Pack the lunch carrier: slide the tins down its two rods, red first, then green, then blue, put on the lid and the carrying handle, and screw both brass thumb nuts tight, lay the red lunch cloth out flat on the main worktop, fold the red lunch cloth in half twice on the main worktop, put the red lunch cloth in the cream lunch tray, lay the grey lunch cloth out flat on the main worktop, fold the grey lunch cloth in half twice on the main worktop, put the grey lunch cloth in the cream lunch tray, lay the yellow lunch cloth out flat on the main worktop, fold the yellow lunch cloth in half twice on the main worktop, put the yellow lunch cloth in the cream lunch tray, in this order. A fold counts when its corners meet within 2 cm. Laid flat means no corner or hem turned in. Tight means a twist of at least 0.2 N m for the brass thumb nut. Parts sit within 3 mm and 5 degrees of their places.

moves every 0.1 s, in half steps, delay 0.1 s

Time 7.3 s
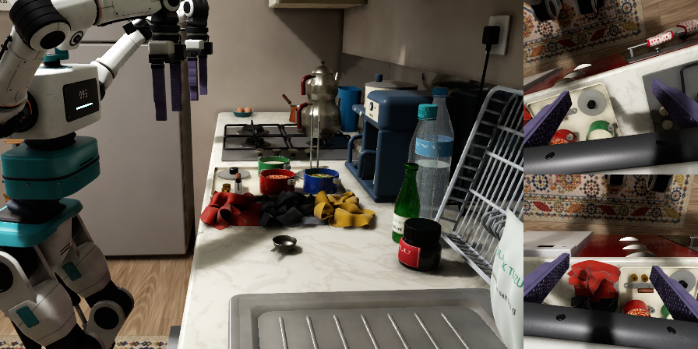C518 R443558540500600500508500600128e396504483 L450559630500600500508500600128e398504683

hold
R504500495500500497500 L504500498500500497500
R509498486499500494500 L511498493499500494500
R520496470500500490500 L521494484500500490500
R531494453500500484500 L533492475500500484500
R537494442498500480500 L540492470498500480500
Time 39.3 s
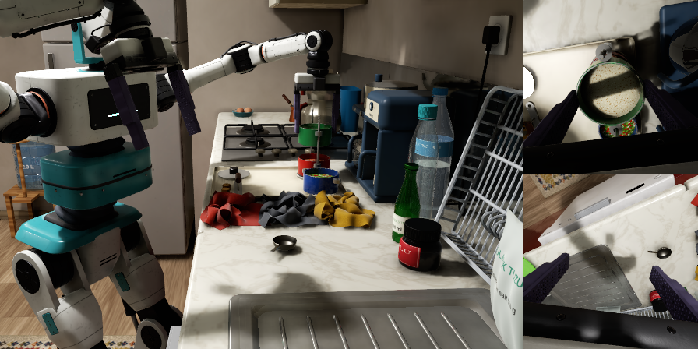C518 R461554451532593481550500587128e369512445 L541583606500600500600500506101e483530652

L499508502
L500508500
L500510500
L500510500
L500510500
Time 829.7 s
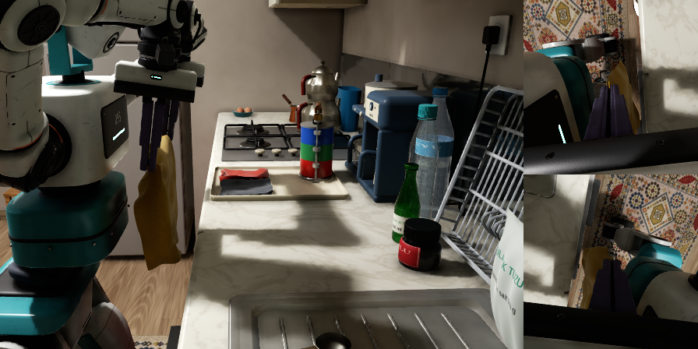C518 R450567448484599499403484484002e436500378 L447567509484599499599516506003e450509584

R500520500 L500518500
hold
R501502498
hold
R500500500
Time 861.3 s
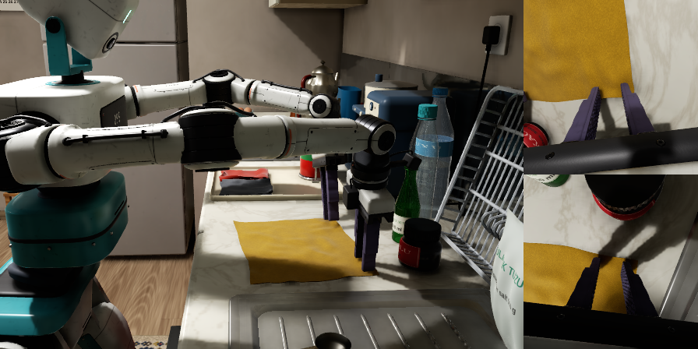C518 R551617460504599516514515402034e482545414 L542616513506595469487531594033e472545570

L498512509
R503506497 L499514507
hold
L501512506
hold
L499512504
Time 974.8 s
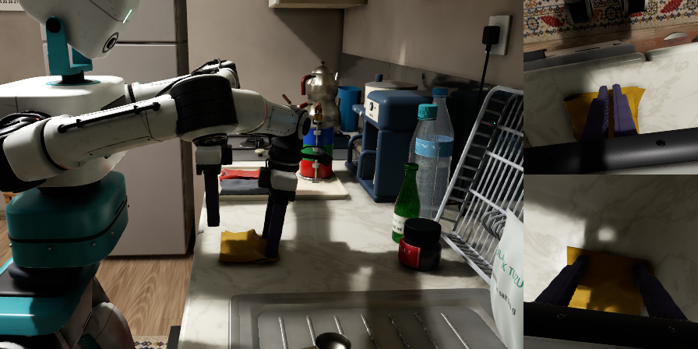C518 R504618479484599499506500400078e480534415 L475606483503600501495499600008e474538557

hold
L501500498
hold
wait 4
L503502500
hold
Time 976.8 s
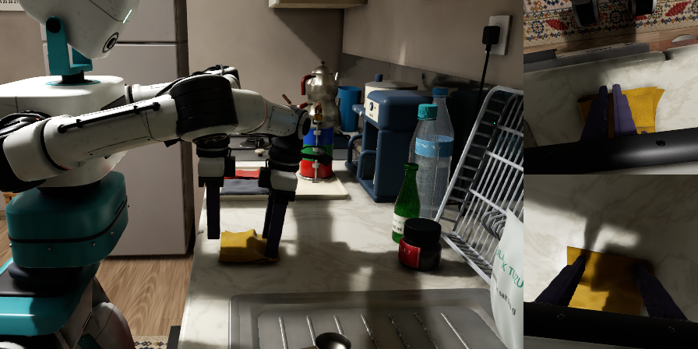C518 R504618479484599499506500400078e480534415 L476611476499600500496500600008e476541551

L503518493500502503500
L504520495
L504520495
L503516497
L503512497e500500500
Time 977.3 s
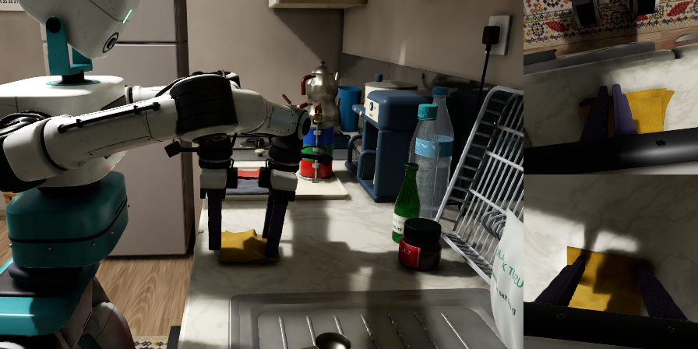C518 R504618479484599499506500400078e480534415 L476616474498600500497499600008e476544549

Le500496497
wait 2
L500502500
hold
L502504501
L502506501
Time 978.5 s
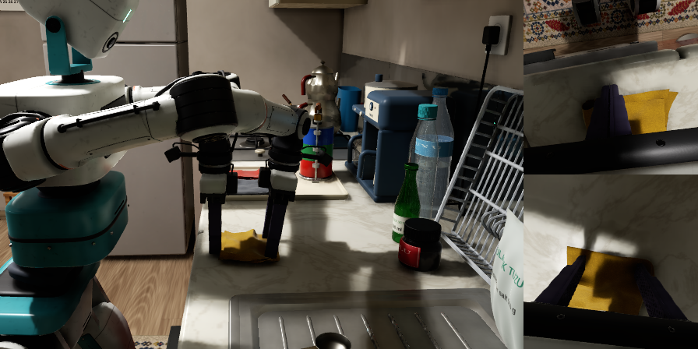C518 R504618479485599499506500400078e480534415 L476618473498600500497500600000e476544548

L500506500
L501504498
L500504497
L499506494
L499506492
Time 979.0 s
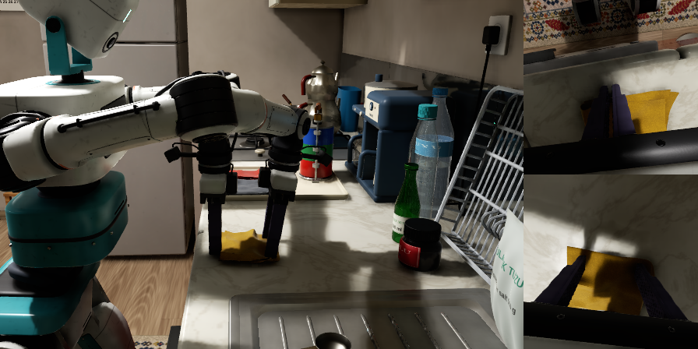C518 R504618479485599499506500400078e480534415 L476618473499600500497500600006e476544548

L499504489
L499506489
L499506489
L500506490
L500506490
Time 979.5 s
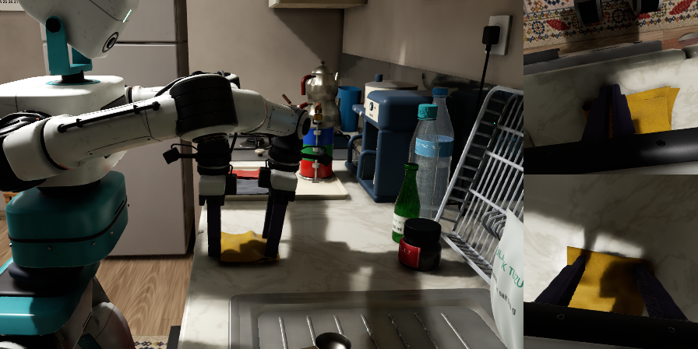C518 R504618479485599499506500400078e480534415 L476618471499600500497500600006e476545546

L500506490
L500504490
L499506492
L499506494
hold
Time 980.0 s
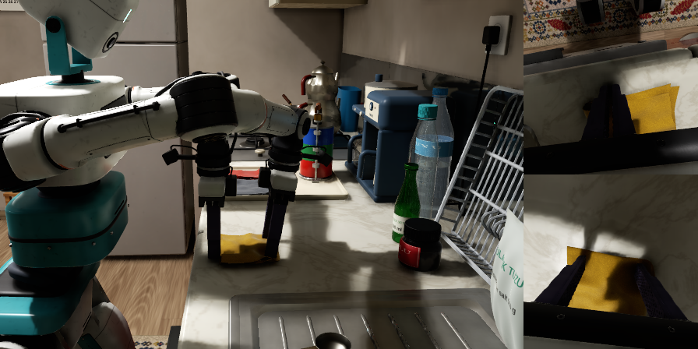C518 R504618479485599499506500400078e480534415 L476618469499600500497500600006e476545543

hold
hold
L501506496
L501506493
L501506493
L501506493
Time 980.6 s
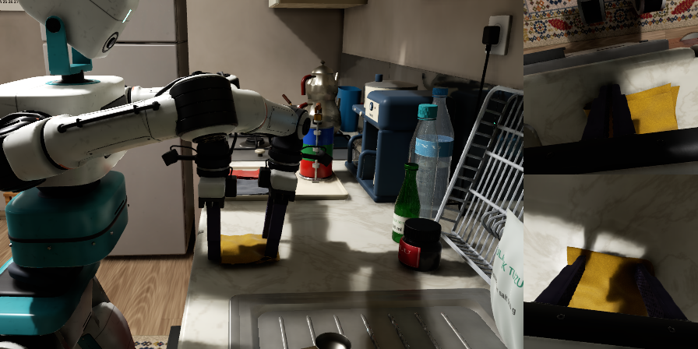C518 R504618479485599499506500400078e480534415 L476618468499600500497500600006e476545543

L502506491
L502506488
L502504488
L502506491
L503506493
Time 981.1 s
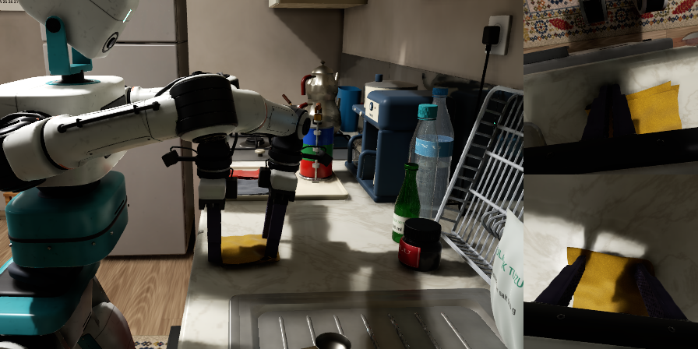C518 R504618479485599499506500400078e480534415 L477618465499600500497500600006e476545540

L502506494
L501506496
hold
L500506497
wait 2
L499502502499502502500
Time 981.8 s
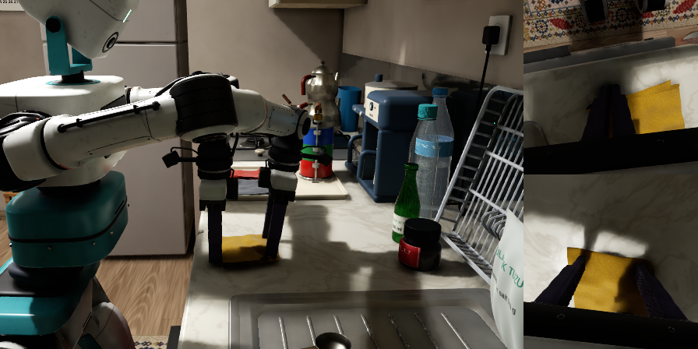C518 R504618479485599499506500400078e480534415 L477618464499600500497500600006e476545539

R500510500 L499500504
L499490507
R498508499 L498480506
R498506499 L498476506
L498476509
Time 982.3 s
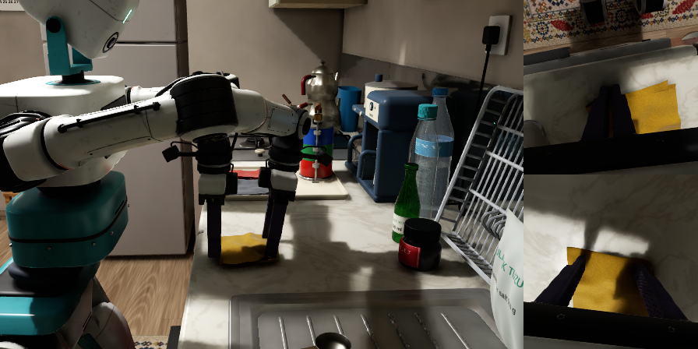C518 R504618479484599499506500400078e480534415 L477615466498600500498500600007e476544541

R500502500 L497476513500498500500
R500498500 L496478515500496497500
R499494502 L496480517
R499488502 L496482520501498498500
R500486500 L498486519501498498500
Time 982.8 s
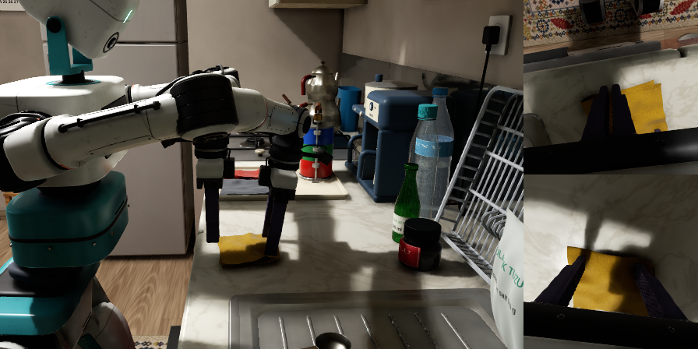C518 R504616479484599499506500400078e480533415 L476609470500600499496501600007e476541545

R500486500500500500504 L497488516500498497500
R503484500 L499488514
R503482500500500500509 L498490512
R504480498 L500492510501500498500
R506478499499500502505 L500494510
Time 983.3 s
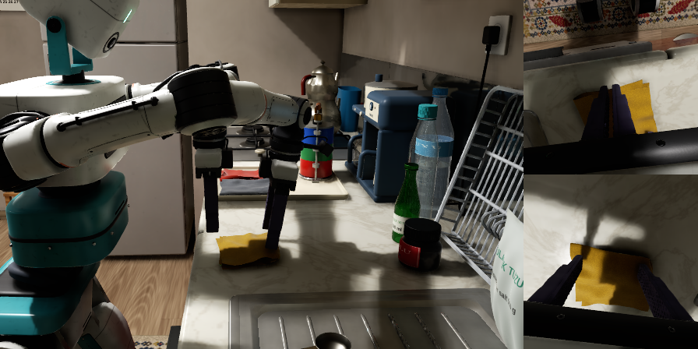C518 R504612479484599499506500400087e480532415 L475605474501600499495501600007e475539549

R508476499 L500494510
R511476499500500500503 L500496510
R508478496 L499498507
R506484499 L499498504501500498500
R503492500
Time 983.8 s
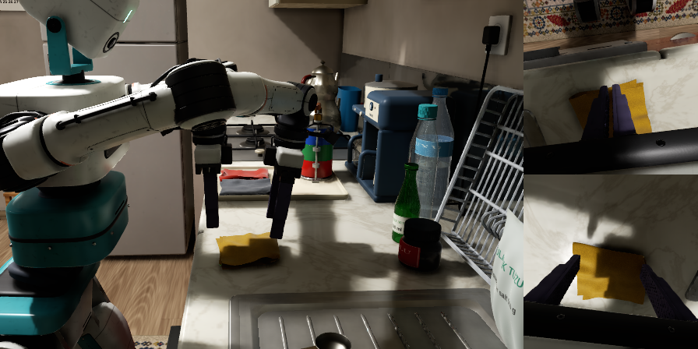C518 R507606478484599499506500400095e479529415 L475604476502600500495500600007e475538551

hold
R500500500
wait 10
R499504502500500500497 L499504504499498502500
R497506500500500500492 L497506510499496502500
R494510501 L495512516500494503500
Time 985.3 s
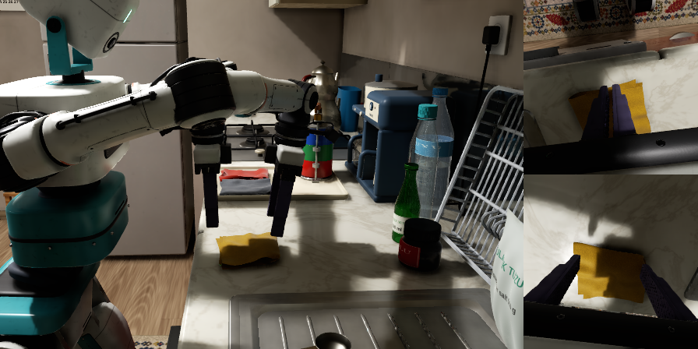C518 R507605479484599499506500400095e479529416 L475604477502600500494500600007e475538552

R494514501500500500494 L493516518500492503500
R496516502 L496518517499492504500
R496516502501502498495 L496518517499492504500
R496516502 L497518516499492504500
R496516499 L497518513500492503500
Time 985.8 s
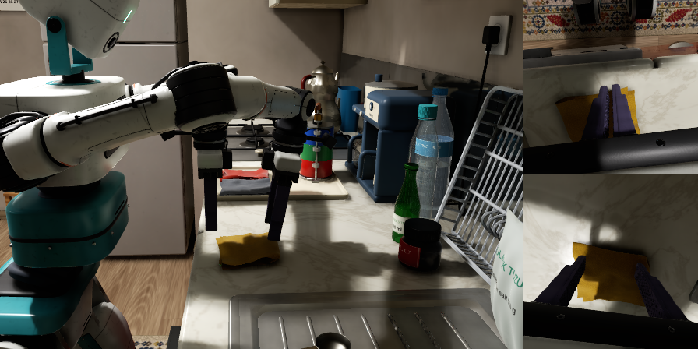C518 R505609479484599499506500400079e479530415 L474609481499600499487501599007e475540557

R497518500 L498520512500494503500
R497518500 L498522512
R496520499 L500524510e499504504
R496520499 L499522507
R498518499 L499518504
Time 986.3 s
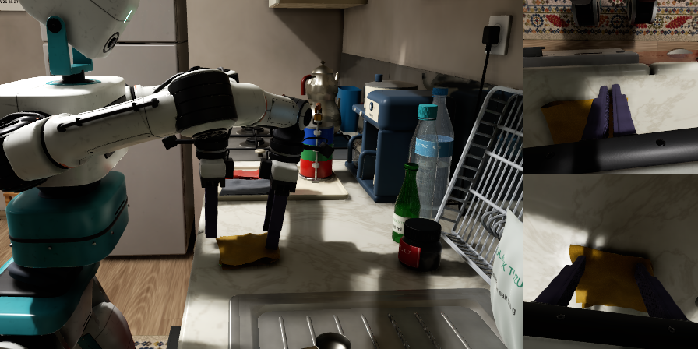C518 R504614479484599499506500400079e480532414 L473614485497600499483500599007e475543560

R500512500 L499514504
L500508503
hold
hold
R500502500
R500504500
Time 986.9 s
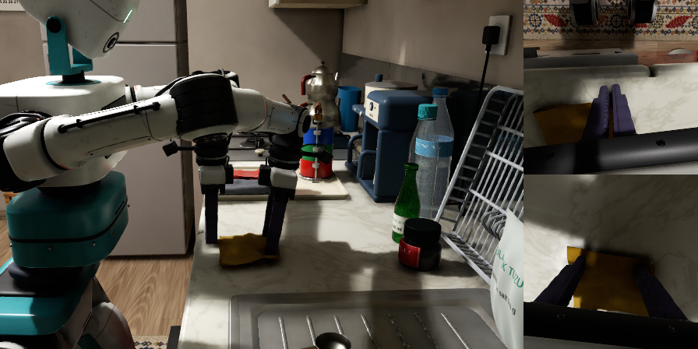C518 R504616479484599499505500400079e480534414 L473617485497600499483500599007e475544561

R500504500
R500504500
R500506500
R500506500
R500506500
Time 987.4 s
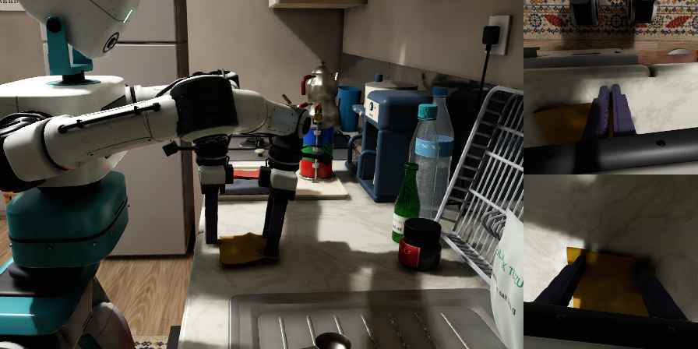C518 R504617479484599499506500400079e480534414 L473617485497600499483500599007e475544561

R500506500
R500506500
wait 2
L500502500
R500508500 L500504500
L500504500
L501504498
L501506498
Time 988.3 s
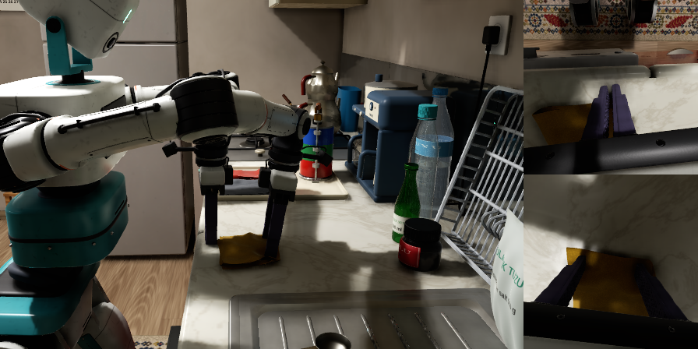C518 R504618479485599499506500400078e480534414 L473618485497600499483500599007e475545561

L502506501
hold
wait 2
L502506504
L503506505
L504506508
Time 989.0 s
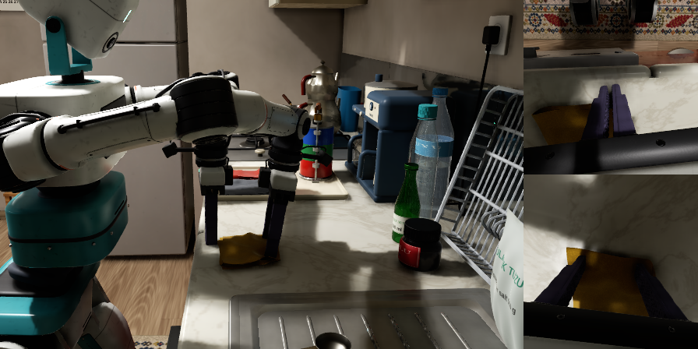C518 R504618479485599499506500400078e480534414 L473618485498600499483501599007e475545561

L504506511
L504506511
L504506511
L504506511
L504506511
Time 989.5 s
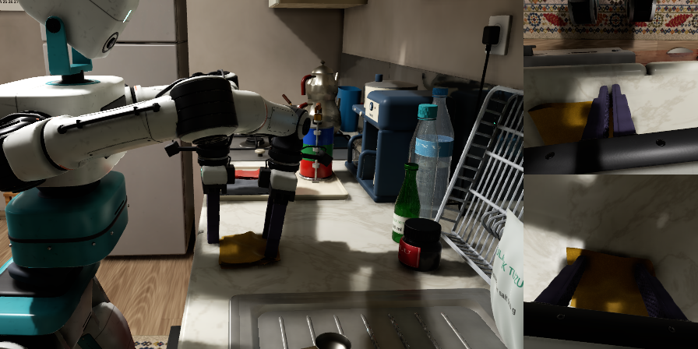C518 R504618479485599499506500400078e480534414 L474618487498600499483501599007e474545563

L504506511
L505506509
hold
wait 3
L500500503
L500492503502500501500
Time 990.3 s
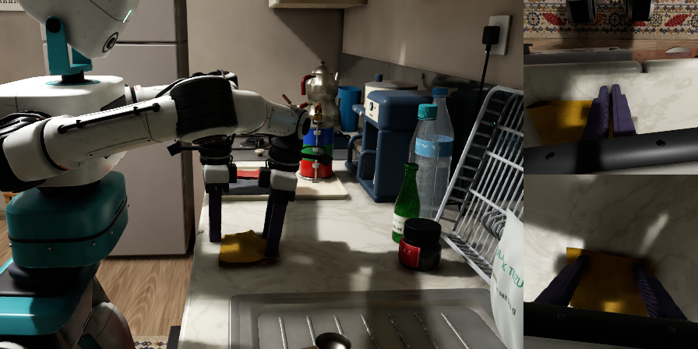C518 R504618479485599499506500400078e480534414 L475618489498600499483501599007e474545565

L500484500
L500478497503502500500
L501478496501504498500
L502480491500506497500
L503480490500506497500
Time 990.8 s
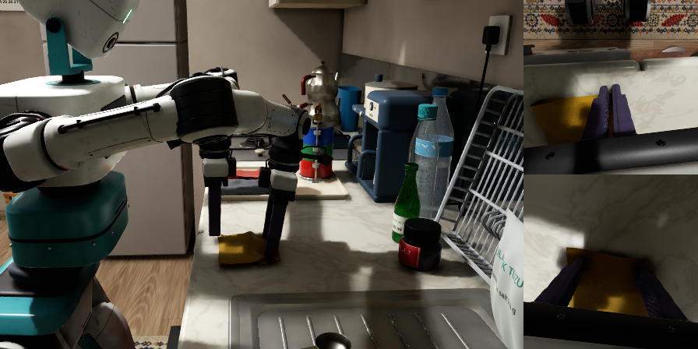C518 R504618479485599499506500400078e480534414 L475614489498600500485499599007e474543564

L501482486503506497500
L501484483501506496500
L500484477500506497500
L502486476500506497500
L500488474500506497500
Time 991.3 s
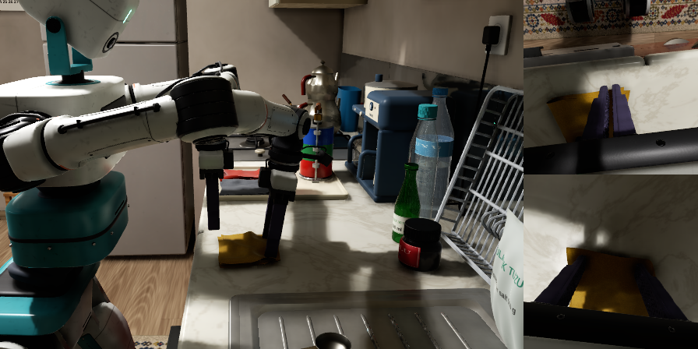C518 R504618479485599499506500400078e480534414 L475609484501600501490499600007e474540559

L500492477500504497500
L501496483
L502498491
hold
hold
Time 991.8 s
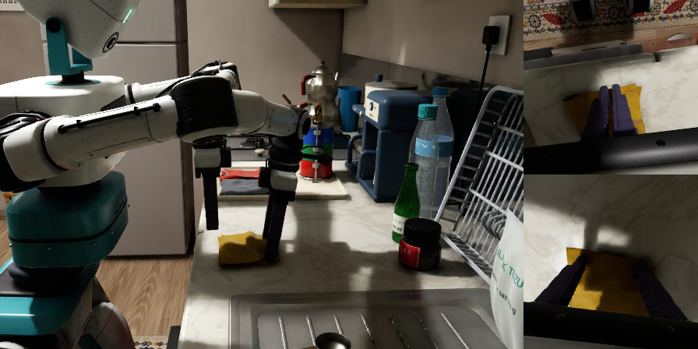C518 R504618479484599499506500400078e480534414 L475607479503600501493499600007e475538554

L500500500500502500500
hold
hold
R500498500 L502498501500502500503
R500486500 L503496503498504499500
R500474500 L503492503500506497500
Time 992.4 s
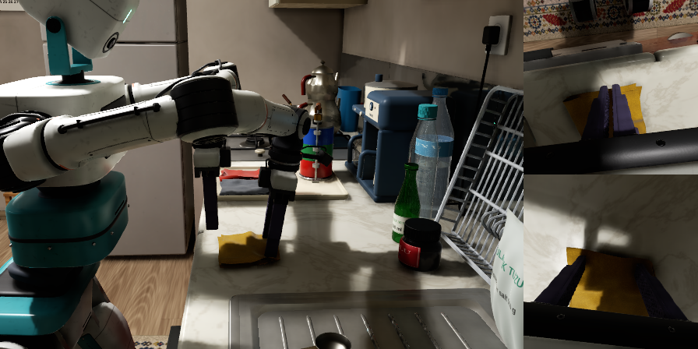C518 R504617479484599499506500400079e480534414 L475606479503600501495499600007e475538554

R500464500500502500497 L502488504500510497504
R503462493501510498500 L502488504498516499500
R507466485501516498496 L502488507497520500500
R509468476503520500500 L504488508497522500500
R511470470503520500500 L505488509497524500503
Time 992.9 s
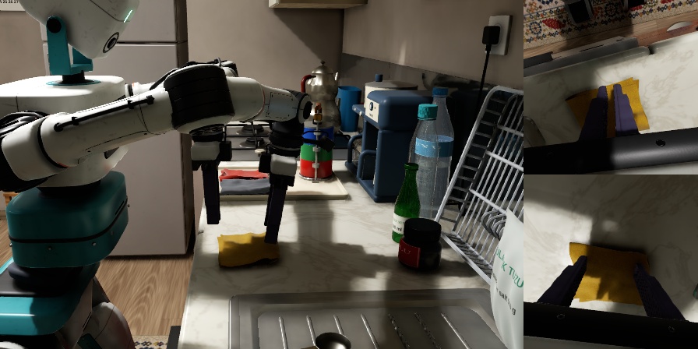C518 R505609477485599501499501400075e479530412 L475603480504600499507501600011e474538556

R515472463503520500500 L505490509498524499500
R514474460503520500496 L507490511497522497500
R512478460503520500500 L507492511496522499500
R509482464503520500500 L507492511497522500504
R504486467503522500500 L507494508498524499500
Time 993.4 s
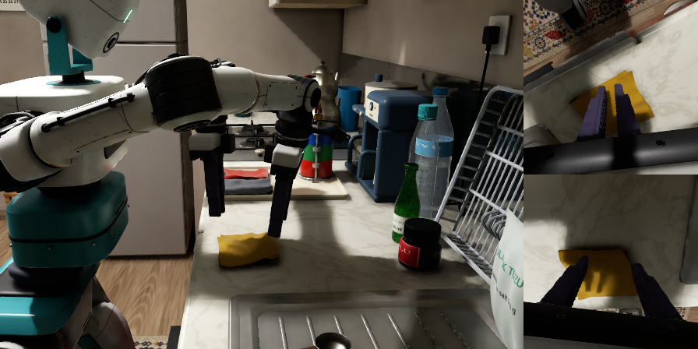C518 R508601467487599507479504402071e475527401 L477600483505600495529504596014e473539562

R498490470503526500497 L509496505498526499500e497500513
R497492472503528500500 L511498506497528497500e496500515
R499492473503528500500 L513498506497528497504
R497492475502528501500 L515498504498528499500
R496492476502530501497 L517498504498528499500
